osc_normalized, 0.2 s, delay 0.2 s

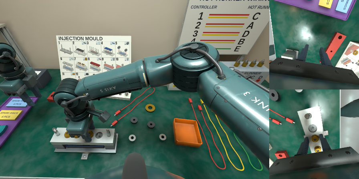R 348 166 88, 1 -1 -100, -100 2 -1, 37. L 469 412 142, 0 1 -100, 100 -1 0, 38. Base. Head 0 43. Camera 112 0 527, 73 0 -68, 0 -100 0

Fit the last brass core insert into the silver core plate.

[0.009, -0.096, 0.183, 0.000, 0.000, 0.000, 0.31, 0.000, 0.000, 0.000, 0.000, 0.000, 0.000, 0.31, 0.000, 0.000, 0.000, 0.000, 0.000]
